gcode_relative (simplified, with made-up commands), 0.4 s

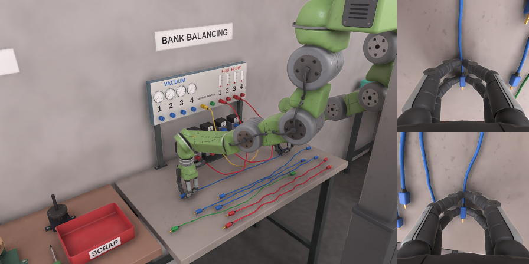R 504 -272 796, 1 0 -100, 96 29 1, 0, tips 18 -5 148, 18 8 148, -18 12 146, -18 -11 146. L 521 320 796, 0 0 -100, -100 4 0, 0, tips 19 5 148, 18 -10 148, -18 -12 146, -18 11 146. Base. Camera -363 890 1590, 73 -52 -43, -59 -81 -3

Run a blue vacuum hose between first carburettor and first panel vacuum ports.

T1 G91 G1 X-5.7 Y0.2 Z16.9
T1 M100 (thumb) 0.0 0.8 -1.6
T1 M100 (index) 0.0 -2.2 -2.4
T1 M100 (middle) 0.0 -1.4 -2.4
T1 M100 (ring) 0.0 2.4 -2.2
T2 G91 G1 X1.2 Y0.3 Z9.5
